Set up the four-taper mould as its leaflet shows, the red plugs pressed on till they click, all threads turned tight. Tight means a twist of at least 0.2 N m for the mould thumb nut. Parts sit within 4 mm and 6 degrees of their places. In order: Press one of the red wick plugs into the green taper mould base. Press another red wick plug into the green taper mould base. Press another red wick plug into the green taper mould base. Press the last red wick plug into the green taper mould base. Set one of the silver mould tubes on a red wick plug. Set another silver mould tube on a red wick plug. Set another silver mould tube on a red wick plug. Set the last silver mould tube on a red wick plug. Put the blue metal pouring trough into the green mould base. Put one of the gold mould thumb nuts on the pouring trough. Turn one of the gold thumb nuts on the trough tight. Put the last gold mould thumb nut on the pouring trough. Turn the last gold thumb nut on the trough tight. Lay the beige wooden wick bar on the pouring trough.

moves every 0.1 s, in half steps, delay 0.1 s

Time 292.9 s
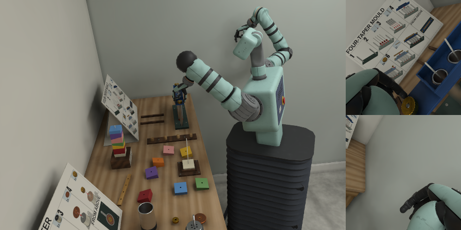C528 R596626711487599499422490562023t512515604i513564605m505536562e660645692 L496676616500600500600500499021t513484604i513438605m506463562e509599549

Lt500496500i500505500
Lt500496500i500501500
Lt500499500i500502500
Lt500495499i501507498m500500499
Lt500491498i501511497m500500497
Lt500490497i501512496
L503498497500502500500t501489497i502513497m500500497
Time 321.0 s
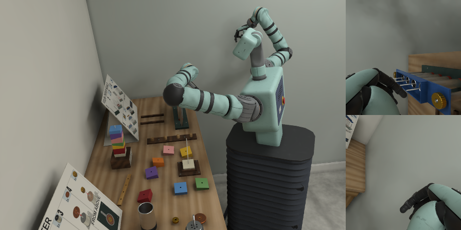C528 R596626711487599499422490562023t512515604i513564605m505536562e660645692 L497662616445581519467500406024t513486604i513436605m506464563e494620515

Lt500518500i504482500m499479535
Lt500520498i506483499m500459536
Lt500515498i505487498m500451523
Lm501468507
Li502497499m501483500
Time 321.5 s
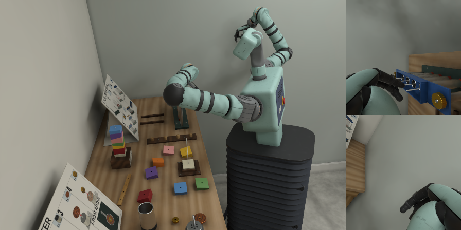C528 R596626711487599499422490562023t512515604i513564605m505536562e660645692 L497662616445581519467500406074t513507604i518414605m504428605e494620515

hold
hold
L488504477503492497500t500498501i500503501m500504500
L474512451505482494500t500492501i500508501m500510500
L463518426506472490500t500489501i500512500m500513500
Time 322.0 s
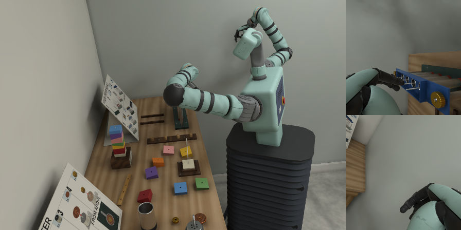C528 R596626711487599499422490562023t512515604i513564605m505536562e660645692 L496662614445581518469501405081t513510603i520412605m505412605e494621513

L455524408508464488500t500489500m500513500
L450526402509462487500t500491500i500505498m500512500
L449526403509462487500t500494499i500507499m500512500
L450528405506460487500t500495498i500512500m500511500
L449528403506460487500t500491499i500513500m500505500
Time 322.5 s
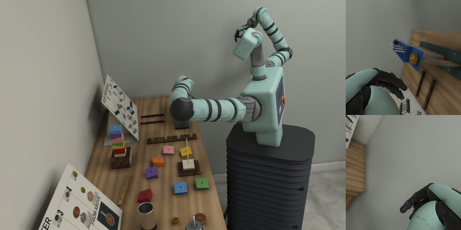C528 R596626711487599499422490562023t512515604i513564605m505536562e660645692 L483669590450586509502511401054t513495605i520426605m505432605e502626490

L449526403507460485500t500489500i500505500m500504500
L449526403507460485500t500498500i500502500m501500500
L449528403508460488500t500492500i500504500m500506499
L449528403508460488500t500499500i500502500m500501500
L447526402507460485500t500496500i500502500
